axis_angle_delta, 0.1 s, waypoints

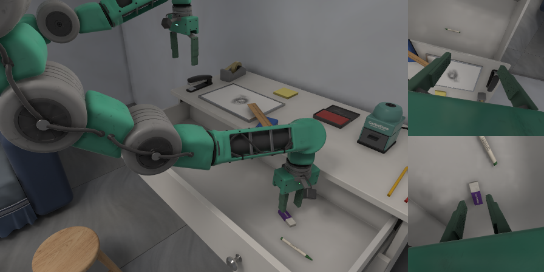R 514 -394 50, 0 -1 -100, -95 32 0, 41. L 545 124 357, 0 0 -100, 0 100 0, 104. Camera -22 -666 648, 53 65 -54, 77 -64 -1

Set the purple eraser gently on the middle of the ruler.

right position: 0.0 0.0 -4.4; rotation: 0.02 -0.15 0.99 0.5
left position: 0.0 0.0 -0.1
